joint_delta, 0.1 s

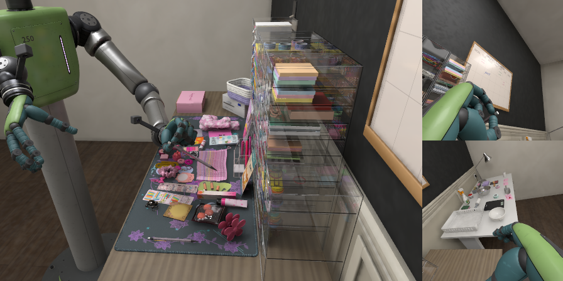R joints 39 58 -36 139 21 -106 141, 500 -294 345, 72 25 -65, 25 -96 -10, 96, tips 15 -12 123, 21 106 124, 4 106 125, -13 107 122, -28 104 102. L joints 46 6 -58 64 59 27 21, 692 -130 303, 50 -86 -8, -56 -25 -79, 0, tips 18 -36 106, 19 -54 108, 6 -45 64, -10 -42 57, -22 -41 52. Camera 1064 -628 655, -42 77 -48, 89 46 -2

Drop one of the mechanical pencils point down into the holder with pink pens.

R500500500500500499500500 L460501571521514601506500t500497499i500503498m500500501r500500500l501500500
